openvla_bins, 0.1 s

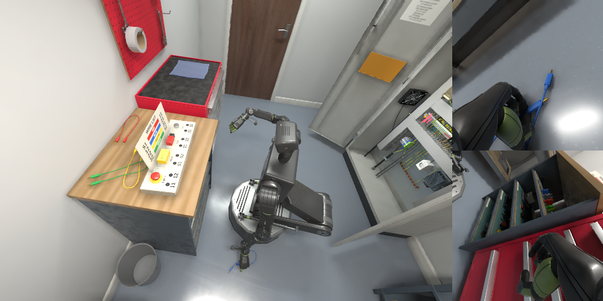R 48 -159 1477, -55 49 67, -46 49 -74, 15, tips 17 26 107, 17 68 107, 6 43 74, -10 40 66, -22 39 60. L 113 910 1393, -10 64 76, 0 -77 64, 0, tips 18 -38 105, 19 -57 106, 6 -45 63, -10 -43 56, -22 -42 51. Base. Camera 1630, 8 -65 -76

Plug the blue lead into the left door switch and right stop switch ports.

128 128 128 128 128 128 39 128 128 128 128 128 128 128 128 128 128 128 128 128 128 128 131 128 127 128 128 128 0 128 128 128 128 128 128 128 128 128 128 128 128 128 128 128 128 128 128
